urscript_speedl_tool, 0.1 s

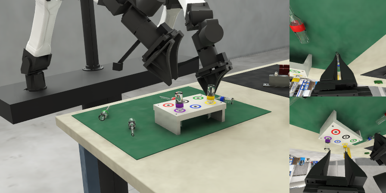R 57 234 889, 67 71 -24, 41 -8 91, 44. L 188 341 1053, 31 91 -30, 54 9 84, 6. Camera 359, -1 30 95, 100 5 0

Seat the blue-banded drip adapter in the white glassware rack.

speedl(in_tool([0.037, 0.008, -0.055, -0.04, 0.27, 0.32]), a=5) # right
rq_move(105) # right
speedl(in_tool([0.017, -0.080, -0.105, 0.17, -0.22, 0.16]), a=5) # left
rq_move(247) # left
